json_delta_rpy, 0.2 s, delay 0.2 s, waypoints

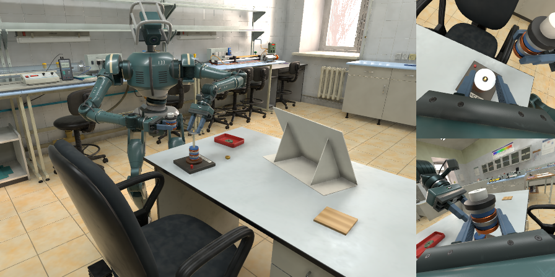R 555 106 208, 42 91 0, 91 -42 0, 45. L 541 204 181, 45 -42 -79, -68 -73 0, 45. Base. Camera 1824 99 618, -93 12 -35, 13 99 0

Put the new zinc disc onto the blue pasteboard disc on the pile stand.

{"right": {"position": {"x": -0.3, "y": 0.2, "z": 1.0}, "rotation": {"roll": 0.2, "pitch": -0.2, "yaw": -0.5}, "grip": 0.32}, "left": {"position": {"x": 0.2, "y": 0.1, "z": -14.8}, "grip": 0.32}, "base": {"forward": 0.2, "left": 0.2, "turn_left": 0.0}}
